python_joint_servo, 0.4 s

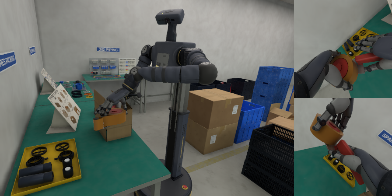R joints 27 4 -57 97 -19 -66 54, 550 85 225, 39 14 -91, 90 17 41, 68, tips 81 59 100, 25 139 103, 4 144 111, -15 131 110, -34 114 95. L joints 78 52 -88 108 51 -60 52, 575 199 298, 1 2 -100, -98 21 0, 96, tips 15 9 123, 22 -108 122, 4 -108 126, -13 -107 122, -28 -101 104. Torso joints 869. Base. Camera 900 895 625, -57 -77 -30, -81 58 5
right.servo_j([0.478, 0.077, -0.988, 1.701, -0.328, -1.145, 0.944])
right.gripper.move(0.068)
right.move_thumb(0.081, 0.059, 0.100)
right.move_index(0.025, 0.139, 0.103)
right.move_middle(0.004, 0.144, 0.111)
right.move_ring(-0.015, 0.131, 0.110)
right.move_little(-0.034, 0.114, 0.095)
left.servo_j([1.362, 0.914, -1.542, 1.880, 0.888, -1.052, 0.912])
left.gripper.move(0.096)
left.move_thumb(0.015, 0.009, 0.123)
left.move_index(0.022, -0.108, 0.122)
left.move_middle(0.004, -0.108, 0.126)
left.move_ring(-0.013, -0.107, 0.122)
left.move_little(-0.028, -0.101, 0.104)
torso.move(0.869)
base.move(0.000, 0.000, 0.000)

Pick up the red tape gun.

right.servo_j([0.479, 0.077, -0.986, 1.705, -0.332, -1.143, 0.950])
right.gripper.move(0.013)
right.move_thumb(0.066, 0.089, 0.086)
right.move_index(0.024, 0.093, 0.120)
right.move_middle(0.005, 0.123, 0.123)
right.move_ring(-0.017, 0.132, 0.110)
right.move_little(-0.039, 0.117, 0.091)
left.servo_j([1.362, 0.916, -1.542, 1.884, 0.892, -1.053, 0.914])
left.gripper.move(0.087)
left.move_thumb(0.012, -0.026, 0.124)
left.move_index(0.017, -0.083, 0.127)
left.move_middle(0.006, -0.086, 0.127)
left.move_ring(-0.008, -0.094, 0.125)
left.move_little(-0.028, -0.102, 0.103)
